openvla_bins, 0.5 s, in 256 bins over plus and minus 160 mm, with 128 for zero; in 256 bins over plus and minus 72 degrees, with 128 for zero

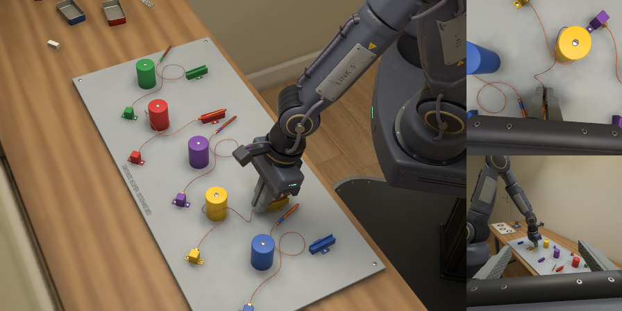R 158 -486 1327, -27 76 -59, -95 -32 2, 110. L 49 88 1217, -25 72 64, -43 -68 59, 5. Camera 993, 1 -66 -75

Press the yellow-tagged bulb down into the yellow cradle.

128 128 128 128 128 128 255 113 126 111 130 105 127 0
